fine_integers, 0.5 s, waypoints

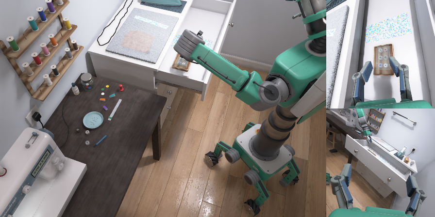R 469 -437 999, 46 87 -19, 88 -41 25, 116. L 632 177 864, 59 -30 -75, -65 -72 -23, 44. Base. Camera -308 996 2014, 47 -32 -82, -55 -83 0
46948,-43663,99907,-16329,-13022,-15820,11600,63177,17729,86430,26631,-11618,10945,4358,0,0,0

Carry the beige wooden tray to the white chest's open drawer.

46941,-43668,99913,-16340,-13040,-15824,11600,62425,21016,94418,26588,-11867,10781,10379,-4,-36,-2
